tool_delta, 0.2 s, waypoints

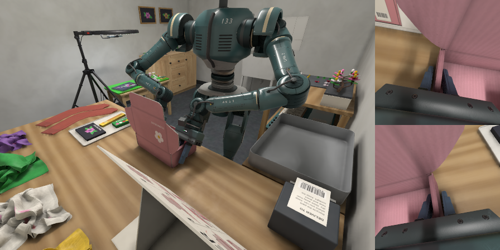R -196 427 626, -42 78 -47, -74 1 67, 22. L -41 429 485, -39 79 -47, -72 6 69, 22. Base. Camera 450, -1 51 86, 100 2 0

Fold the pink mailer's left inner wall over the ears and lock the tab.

R498501505500502500500 L494501512501504498500
